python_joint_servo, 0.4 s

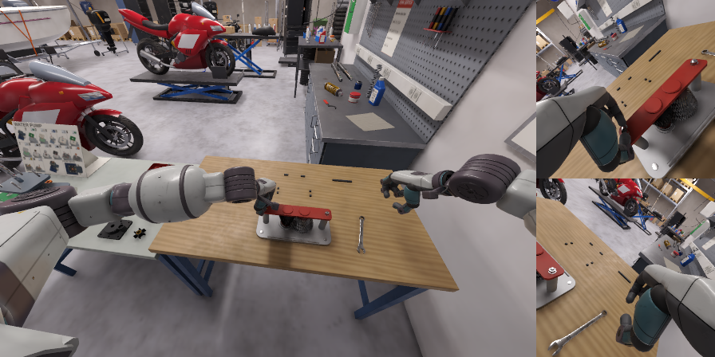R joints 74 81 -70 123 60 -52 34, 593 -363 180, 0 -1 -100, 96 27 0, 13, tips 24 34 133, 26 82 136, 8 54 93. L joints 72 48 -76 128 33 -77 63, 568 74 115, 0 2 -100, -96 27 0, 6, tips 24 -39 133, 27 -77 135, 9 -54 92. Torso joints 531. Base. Camera 156 12 671, 71 9 -70, 12 -99 0
right.servo_j([1.294, 1.407, -1.222, 2.139, 1.046, -0.901, 0.596])
right.gripper.move(0.013)
right.move_thumb(0.024, 0.034, 0.133)
right.move_index(0.026, 0.082, 0.136)
right.move_middle(0.008, 0.054, 0.093)
left.servo_j([1.255, 0.834, -1.333, 2.236, 0.569, -1.352, 1.101])
left.gripper.move(0.006)
left.move_thumb(0.024, -0.039, 0.133)
left.move_index(0.027, -0.077, 0.135)
left.move_middle(0.009, -0.054, 0.092)
torso.move(0.531)
base.move(0.000, 0.000, 0.000)

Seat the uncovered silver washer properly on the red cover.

right.servo_j([1.298, 1.409, -1.219, 2.142, 1.047, -0.904, 0.596])
right.gripper.move(0.014)
right.move_index(0.026, 0.082, 0.135)
left.servo_j([1.387, 0.927, -1.419, 2.120, 1.066, -0.899, 0.268])
torso.move(0.530)
